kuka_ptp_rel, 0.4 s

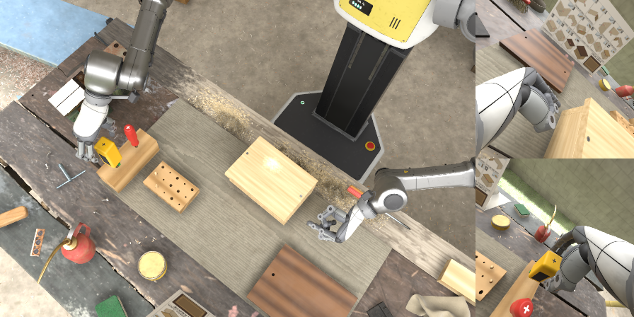R joints 62 55 -60 72 64 -51 30, 826 -384 1028, 1 2 -100, 100 8 1, 66, tips 12 9 133, 26 92 135, 7 92 135, -11 43 71. L joints 17 51 -53 107 5 -30 143, 612 181 883, 31 -85 -43, -78 -48 40, 0, tips 22 -48 87, 19 -52 135, 6 -47 81, -11 -43 72. Torso joints 814. Base. Camera 999 182 2055, -33 -23 -92, -61 79 2

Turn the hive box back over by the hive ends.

R: PTP_REL {A1 -0.55, A2 5.03, A3 2.93, A4 9.87, A5 1.49, A6 -3.30, A7 11.03}
R: GRIP(66.0)
L: PTP_REL {A1 -0.08, A2 -0.15, A3 0.01, A4 -0.20, A5 -0.12, A6 0.12, A7 -0.04}
SET_torso({t1 1.5})
